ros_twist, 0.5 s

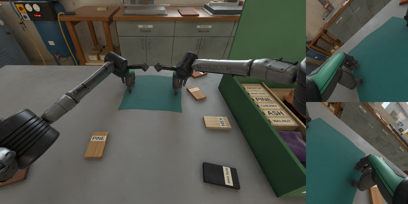R 717 -113 815, 0 0 -100, 100 -7 0, 35, tips 14 22 125, 21 72 125, 5 73 125, -12 73 122, -28 75 110. L 735 110 815, 1 1 -100, -100 7 -1, 35, tips 15 -22 124, 20 -72 125, 4 -72 125, -12 -73 122, -28 -75 109. Base. Head 0 32. Camera 171 0 1241, 73 0 -68, 0 -100 0

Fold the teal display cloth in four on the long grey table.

right_twist: {linear: {x: -0.011, y: 0.002, z: -0.002}, angular: {x: 0.00, y: 0.00, z: 0.00}}
right_gripper: {position: 0.019}
right_thumb: {thumb_x: 0.001, thumb_y: 0.016, thumb_z: 0.001}
right_index: {index_x: 0.000, index_y: -0.020, index_z: 0.000}
right_middle: {middle_x: -0.001, middle_y: -0.019, middle_z: 0.000}
right_ring: {ring_x: 0.000, ring_y: -0.020, ring_z: 0.000}
right_little: {little_x: 0.000, little_y: -0.016, little_z: 0.000}
left_twist: {linear: {x: -0.013, y: 0.000, z: -0.001}, angular: {x: 0.00, y: 0.00, z: 0.00}}
left_gripper: {position: 0.022}
left_thumb: {thumb_x: -0.001, thumb_y: -0.015, thumb_z: -0.001}
left_index: {index_x: 0.002, index_y: 0.010, index_z: 0.000}
left_middle: {middle_x: 0.000, middle_y: 0.019, middle_z: 0.000}
left_ring: {ring_x: 0.000, ring_y: 0.019, ring_z: 0.000}
left_little: {little_x: 0.002, little_y: 0.019, little_z: 0.000}
cmd_vel: {linear: {x: 0.000, y: 0.000}, angular: {z: 0.000}}
head: {pan: 0.00, tilt: 0.00}
